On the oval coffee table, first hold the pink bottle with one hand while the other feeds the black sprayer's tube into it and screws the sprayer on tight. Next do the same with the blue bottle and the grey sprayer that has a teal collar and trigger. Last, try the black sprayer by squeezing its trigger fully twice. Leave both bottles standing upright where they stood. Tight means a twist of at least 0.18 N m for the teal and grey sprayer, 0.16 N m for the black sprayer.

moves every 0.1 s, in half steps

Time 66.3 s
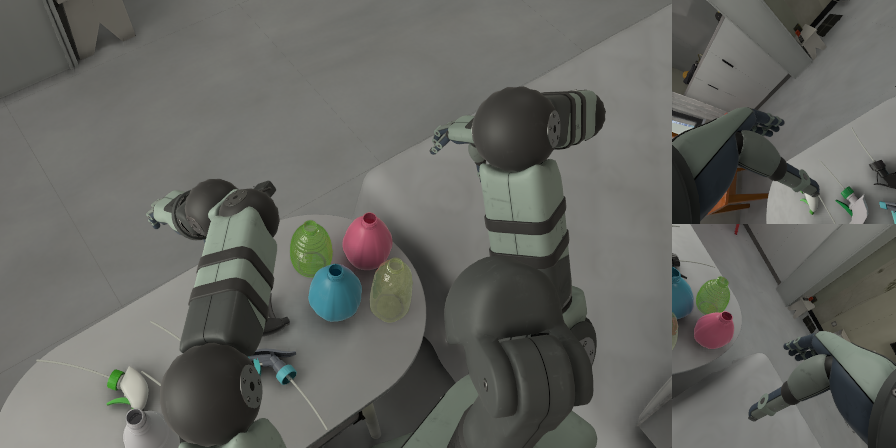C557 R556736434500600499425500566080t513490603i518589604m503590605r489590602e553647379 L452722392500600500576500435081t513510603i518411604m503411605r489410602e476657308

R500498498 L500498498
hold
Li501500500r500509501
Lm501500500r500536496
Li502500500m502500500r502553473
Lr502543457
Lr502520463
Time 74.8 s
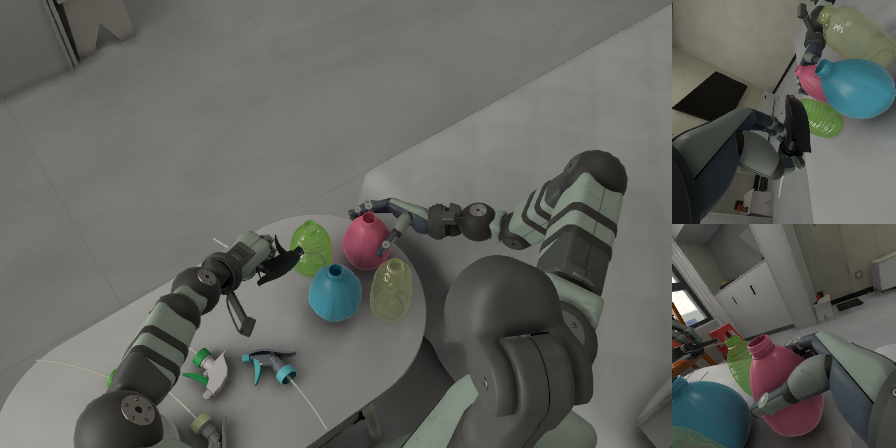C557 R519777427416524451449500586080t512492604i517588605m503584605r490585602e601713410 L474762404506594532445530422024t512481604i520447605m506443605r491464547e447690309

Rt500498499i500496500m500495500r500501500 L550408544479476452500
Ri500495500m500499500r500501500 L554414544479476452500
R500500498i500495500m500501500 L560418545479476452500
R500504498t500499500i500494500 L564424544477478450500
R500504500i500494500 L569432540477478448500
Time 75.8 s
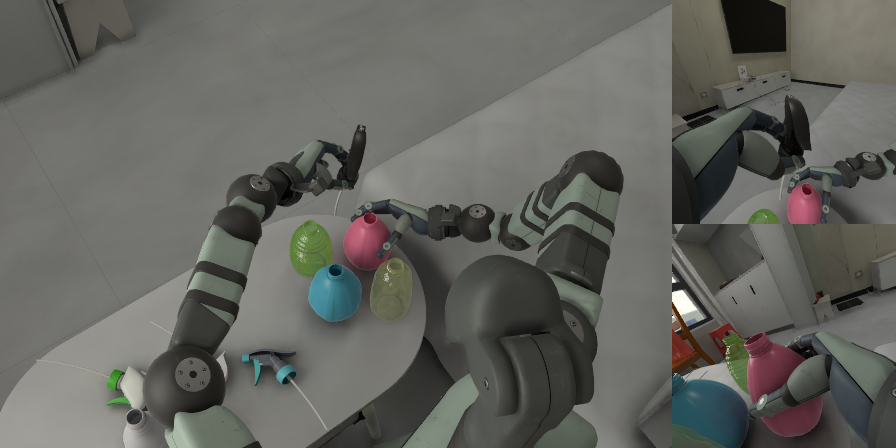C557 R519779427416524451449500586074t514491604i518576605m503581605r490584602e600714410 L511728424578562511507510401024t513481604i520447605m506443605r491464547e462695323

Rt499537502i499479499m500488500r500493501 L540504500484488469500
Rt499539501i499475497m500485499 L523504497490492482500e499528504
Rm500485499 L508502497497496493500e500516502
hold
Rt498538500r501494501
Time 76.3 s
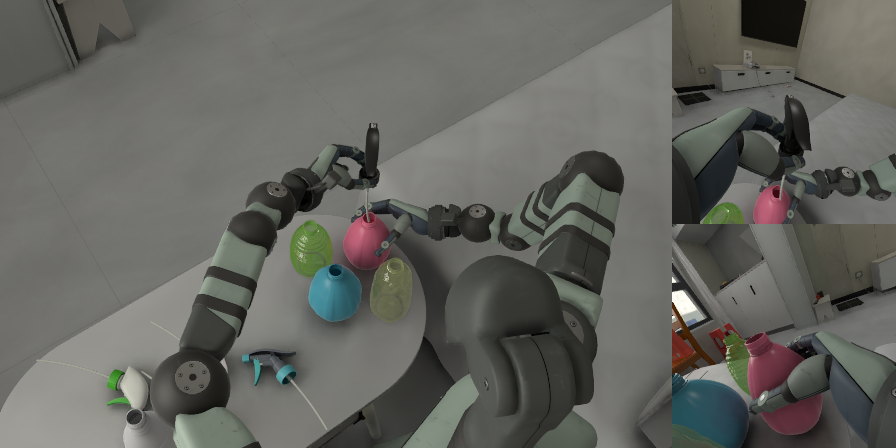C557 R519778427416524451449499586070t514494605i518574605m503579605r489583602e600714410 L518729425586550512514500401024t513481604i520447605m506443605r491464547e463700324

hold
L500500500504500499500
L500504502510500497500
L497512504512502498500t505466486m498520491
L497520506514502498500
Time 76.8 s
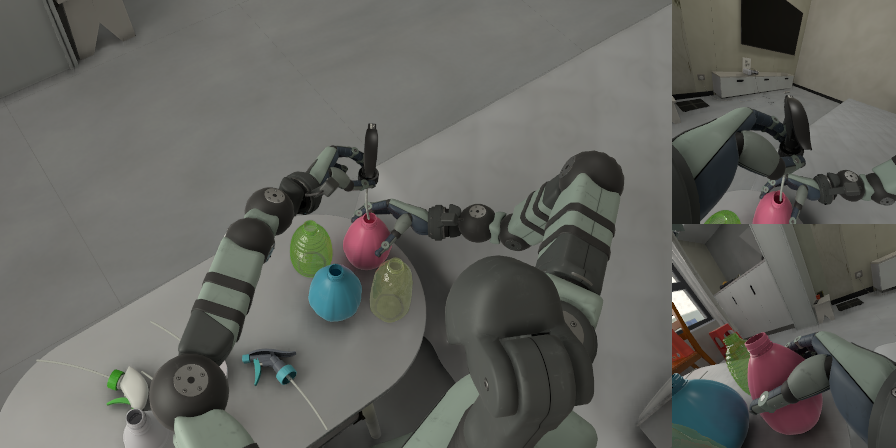C557 R519778427416524451449500586070t514494605i518574605m503579605r490583602e600714410 L517730426586548515513507401024t514481604i520447605m506443605r491464547e462702324

L501526504512500498500
Rt497537500 L504532503
L504538501
R499498496 L504544499
R497498495 L502550498t501465486
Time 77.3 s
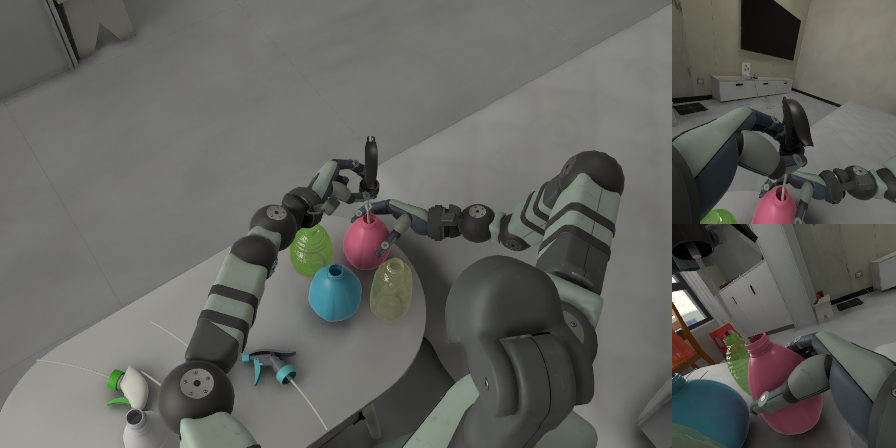C557 R518778426416524451449500586070t513494605i518574605m503579605r490583602e600714410 L518741427587547517514511401023t516481605i519447605m506444605r491464547e462710325

R495498493 L501554496
R494498489 L501554494
R494498489 L499556494
R495500491 L499550496
R497502495 L501544496
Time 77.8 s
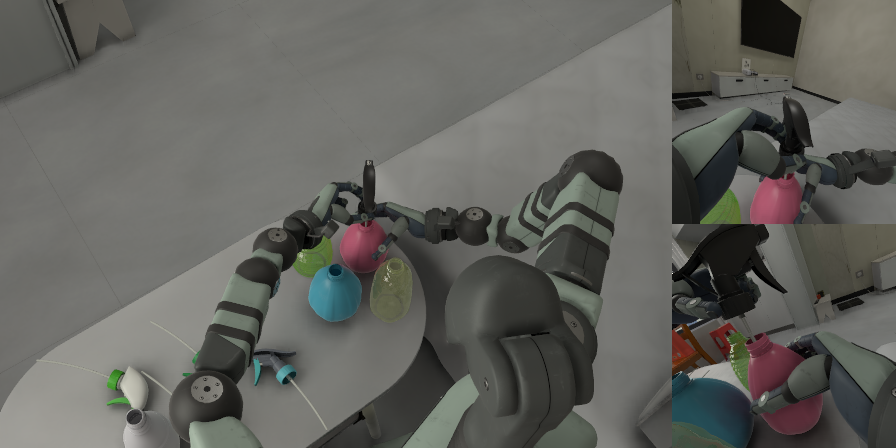C557 R517778425416524451449500586070t513494605i518574605m503579605r490583602e600714410 L518756426587547517513511401023t515481605i519447605m506444605r491464547e464719325

R500504498 L500532498t500465486i498514495
R500506498 L500524498
L500514498
R500504498500500498500 L500506498
hold
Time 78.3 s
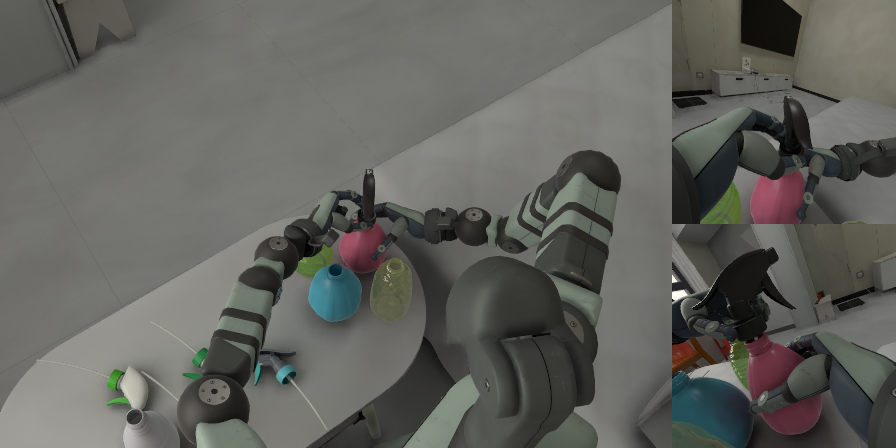C557 R517779425417524451449499586070t514494605i518574605m504579605r490582603e599714411 L518761426587547517514511401024t514481605i519447605m506443605r491464547e466723326

Rt495536500m501486499
hold
L500500498504502499500
L499502496508504497500
L497506495508504499500
L497508495506502499500
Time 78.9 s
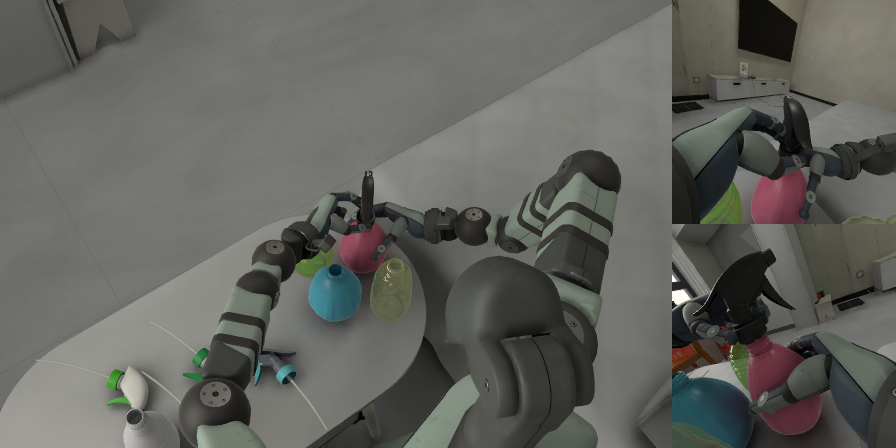C557 R517779425417524451449499586070t514494605i518574605m504579605r490582603e599714411 L518761426588545517511515402024t514481605i519447605m506443605r491464547e466725325

L500508498
L500508498
L502506498
L500506498
L500504498
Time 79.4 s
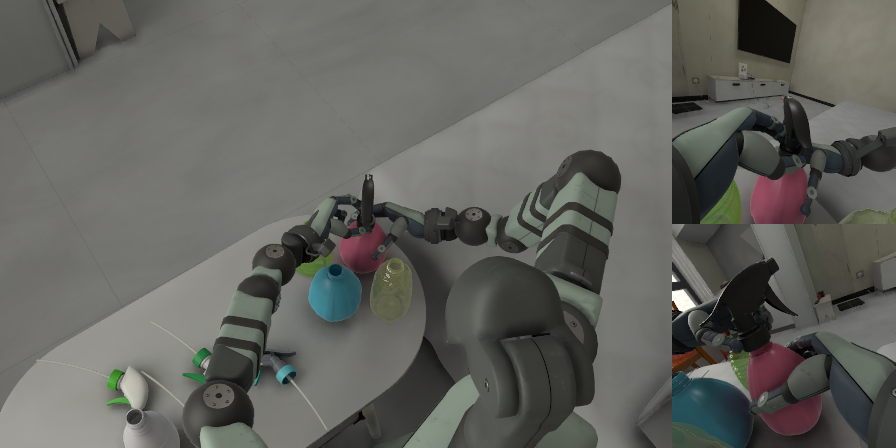C557 R517779425416524451449499586070t514493604i518574605m505579605r490582603e599714411 L518764425588544517511516402024t514481605i519447605m506443605r491464547e467727325

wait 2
Lt500481495i499507498m499510496
R503506496 Lt499500500i500501500m500501500
Rt494538501i499477497m499487499r500495500 Lt500501500i500499500m500499500
hold
Lt500499500i500499500m500499500
Lt500500499i500499500m500499500
Lt500504500i500495500m500495500
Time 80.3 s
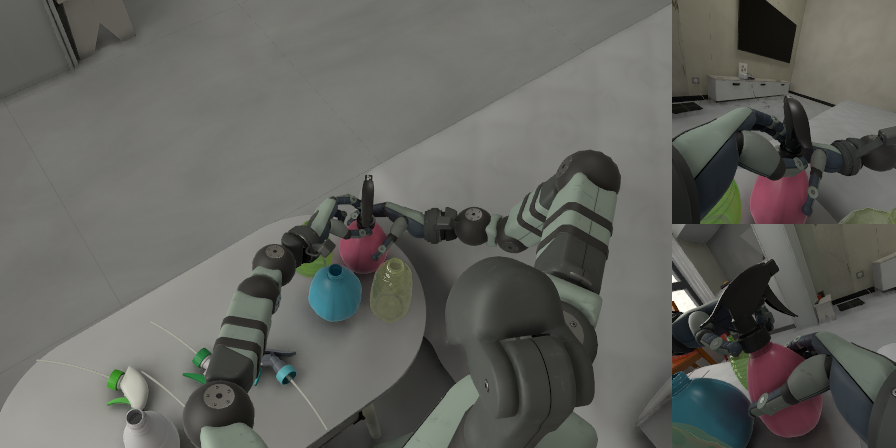C557 R517779425416524451449499586072t514492604i518574605m504580605r490583602e599714411 L518764425588544517511516402029t514485604i520444605m505441606r491464547e467727325

Lt499506499i499489499m500492499r500501504
Lt499507500i500487500m500491500
Rt494538501m500487499r501494501 Lt499507500i500488500m500491500r500501505
Lt499504500r500501504
Lr500501504
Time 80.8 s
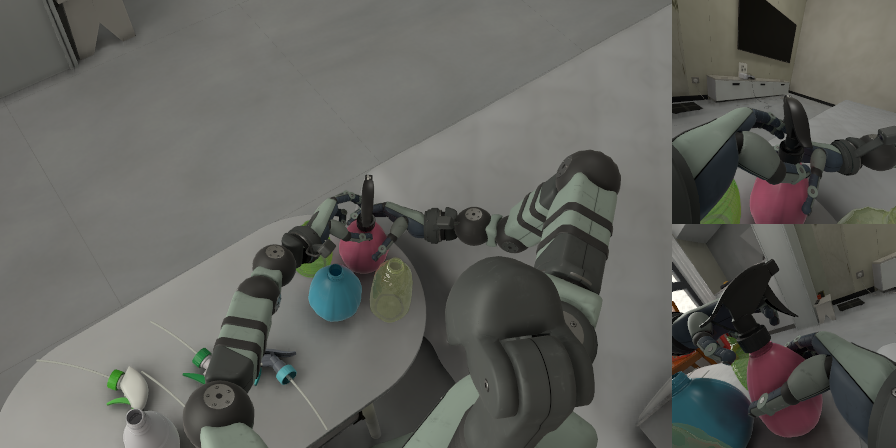C557 R517779425416524451449499586072t514492604i518574605m504580605r490583602e599714411 L518764425588545517511516402050t513493604i519432605m505429605r491466553e467727325

Li501495500
Li501495500
Li501494500
hold
Li501494500
L498496500i501494500
L490492499i501494500
L477486495i501494499
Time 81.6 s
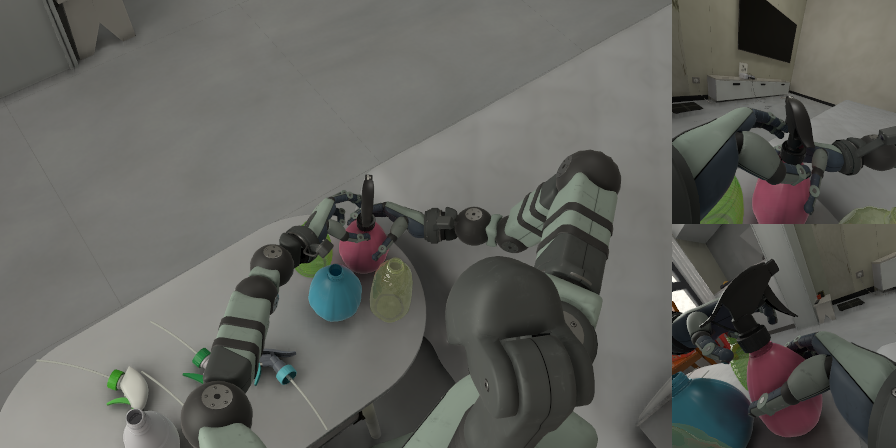C557 R517779425416524451449499586072t514492604i518574605m504580605r491583602e599714411 L517763425588545517511516402052t513493604i520429606m505428605r491466555e467727325

L463474492503500507500i501494499
L453462489510498514500
L453452489523496526500i500502500
L458446494533494539500i499504501e457454475
L472446500537492548500
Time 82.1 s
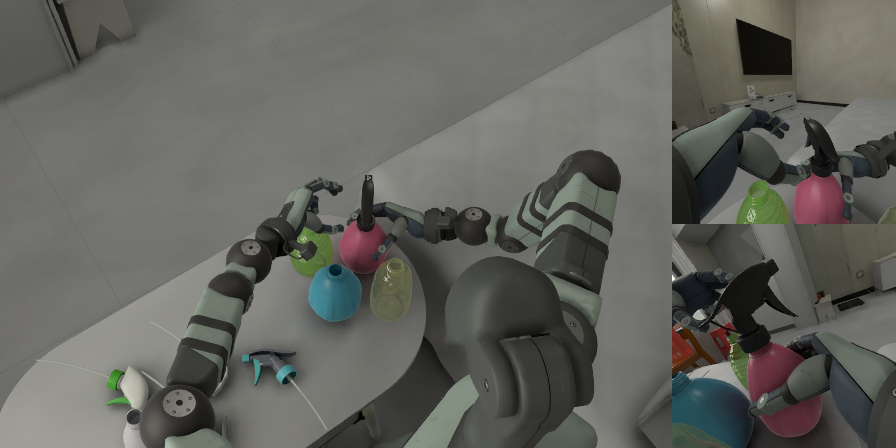C557 R517779425417524451449499586072t514492604i518574605m505580605r491583602e599714411 L505752424575559530509536407053t513493604i520427605m505428605r491466555e456717320

L485454506541490551500i500502500
L496464512541490553500
Rt493537501 L504474517539490552500
L521476523533492547500
L540476532524494540500
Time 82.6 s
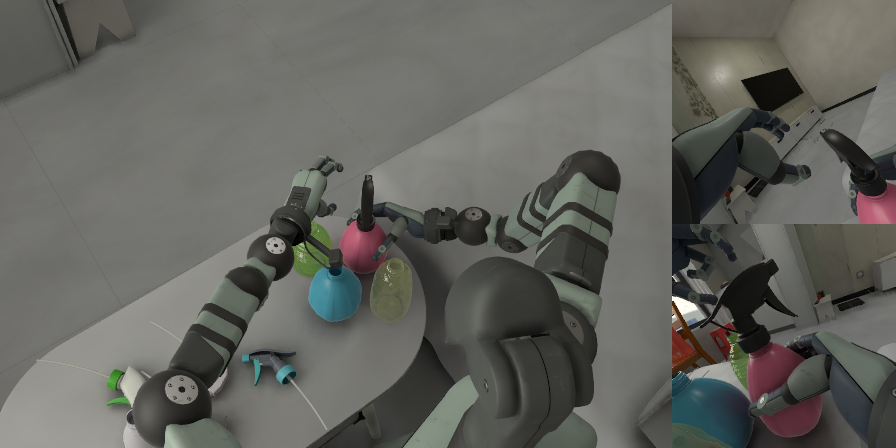C557 R517779425417524450449499586072t514492604i518574605m505580605r491583602e599714411 L505744430540571558491566425053t513494604i520428605m505428605r491466555e457706321

L546476531514496528500
L543478523504498515500
L529482512499498506500
L514492502
L504496499
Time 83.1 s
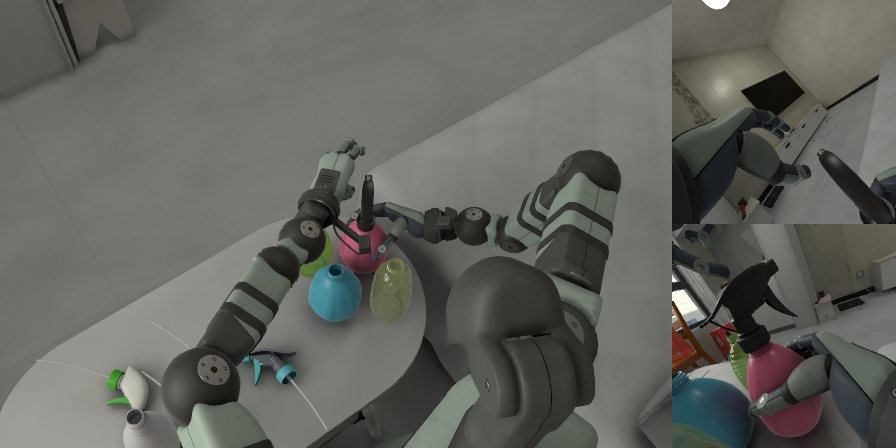C557 R517779425417524450449499586072t514492604i518574605m505580605r491583602e599714411 L513741434531573561486567427053t513494604i520428605m505428605r491466555e465702326

hold
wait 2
L500506500
L499514504
L503522508498500500500
L508524511
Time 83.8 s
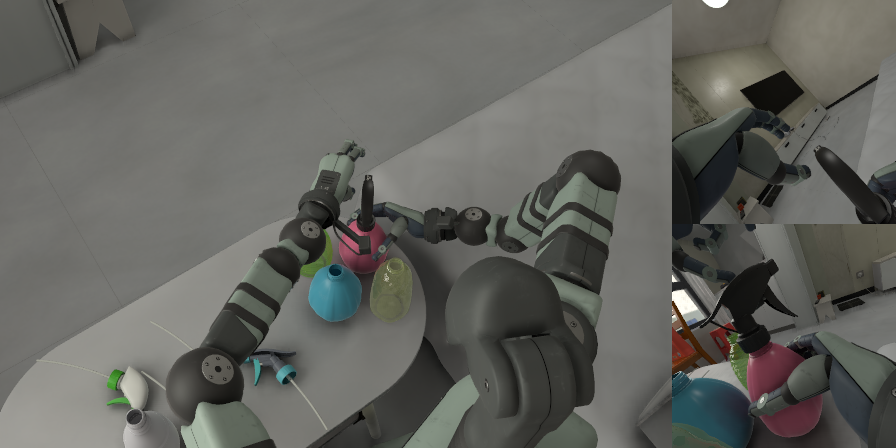C557 R517779425417524450449499586072t514492604i518574605m505580605r491583602e599714411 L513743436531573561486567427053t513494604i520428605m505428605r491466555e466704327

L516520514
L522512513
L535506509
L544500504e525514512
L550500491t501499500e517504507
